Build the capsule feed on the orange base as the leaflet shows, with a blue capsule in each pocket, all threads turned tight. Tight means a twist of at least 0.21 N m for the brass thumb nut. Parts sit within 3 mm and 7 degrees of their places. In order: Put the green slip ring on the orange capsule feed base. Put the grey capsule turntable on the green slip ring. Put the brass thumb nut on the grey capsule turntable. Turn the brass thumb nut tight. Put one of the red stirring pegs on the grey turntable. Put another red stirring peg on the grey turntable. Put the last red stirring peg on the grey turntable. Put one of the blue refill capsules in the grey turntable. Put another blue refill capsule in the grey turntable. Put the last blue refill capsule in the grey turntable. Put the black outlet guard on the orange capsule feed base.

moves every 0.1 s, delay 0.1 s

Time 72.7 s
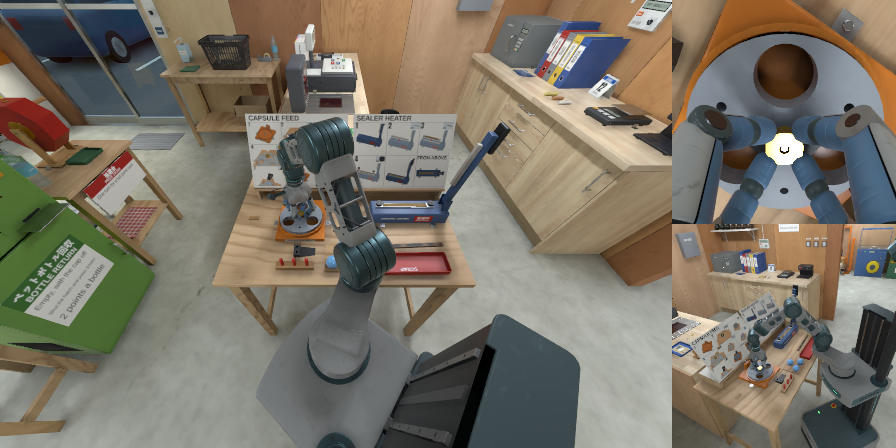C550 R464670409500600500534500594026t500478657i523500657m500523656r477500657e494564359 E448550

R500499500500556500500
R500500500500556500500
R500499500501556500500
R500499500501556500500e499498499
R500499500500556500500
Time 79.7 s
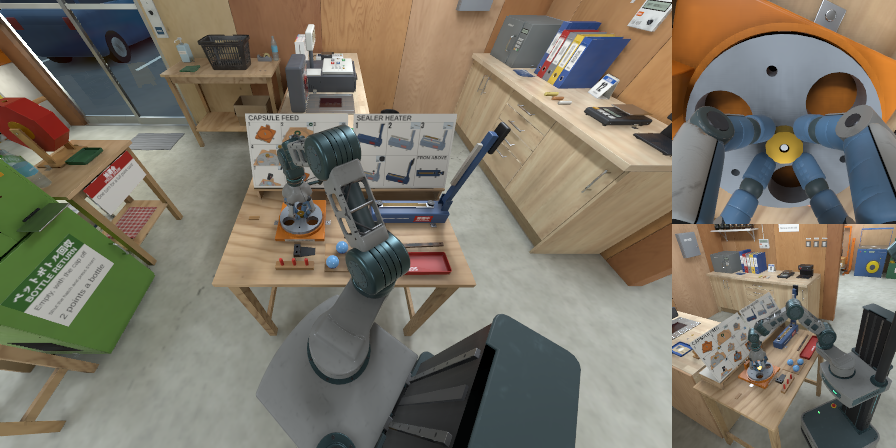C550 R464669410500600500460500408029t500476658i524500658m500524659r476500659e498568358 E448550

Rt500520491i475500486m500475486r524500486
Rt500520491i473500486m500473485r525500485
Rt500518491i476500487m500475486r523500487
R500499499500511500500t500517492
R500499500500531500500
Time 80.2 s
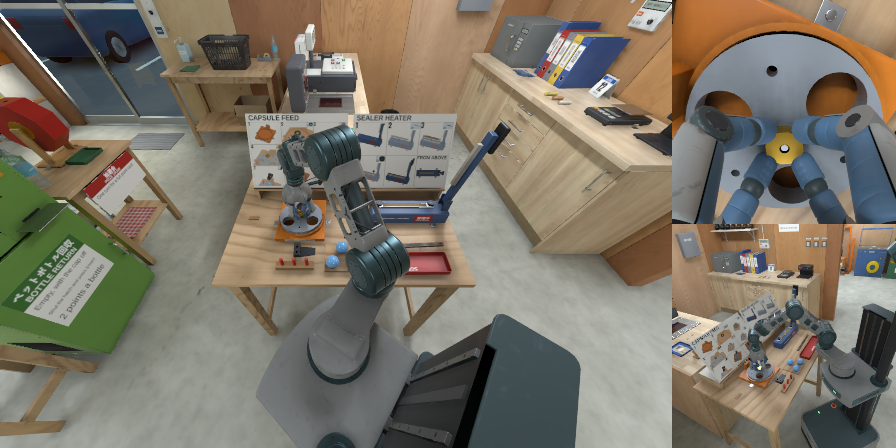C550 R464669410500600500459500409025t500478657i523500657m500523657r478500657e498568358 E448550

R500499500500545500500t500518491i475500486m500474485r524500486
R500499500500550499500t500520490i472500484m500471483r527500484
R500499500500551500500t500522488i469500481m500468480r530500481
R500499500500551500500t500523487i468500480m500467479r532500480e500499500
R500499500500551500500
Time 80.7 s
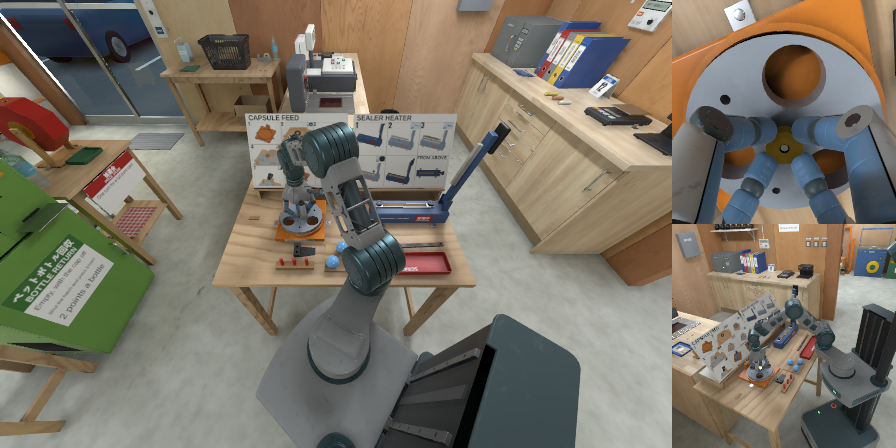C550 R464670410500600500405500470025t500478657i522500657m500522657r478500657e497566358 E448550

R500499500500551500500t500523488
R500499500500551500500
R500499500500551500500
R499499500500551500500e500500500
R499499500500551500500
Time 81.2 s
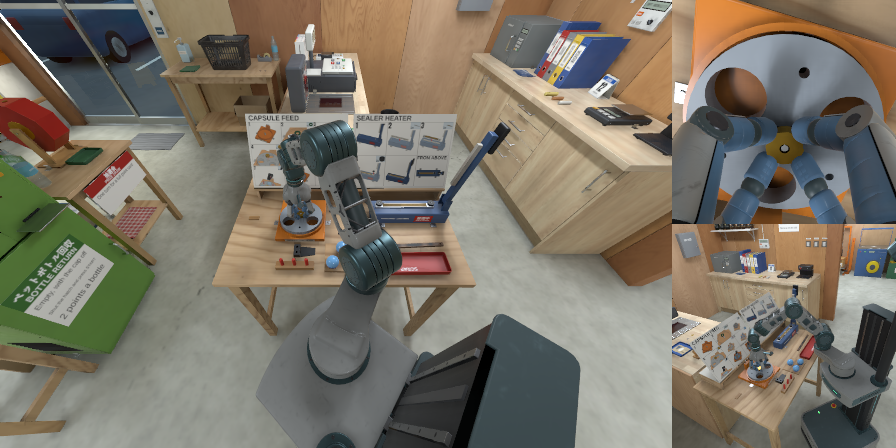C550 R464670410500600500419500559025t500479657i522500657m500522657r478500657e496565358 E448550

R500499500500551500500
R500499500500551500500
R500499500500551500500
R500499500500551500500
R500499500500551500500e500500500
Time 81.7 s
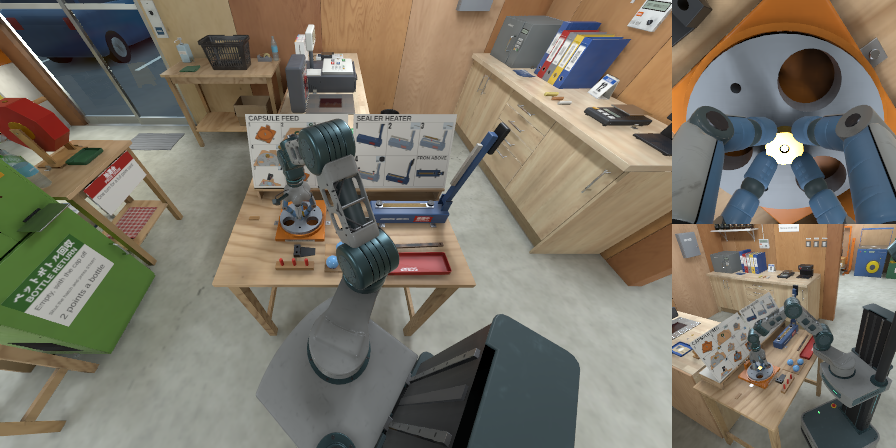C550 R464670410500600500500500600025t500479657i522500657m500522657r478500657e495565358 E448550

R500499500500551500500
R500499500500547500500
R500499500500540500500
R500499500501535500500
R500499500501533500500
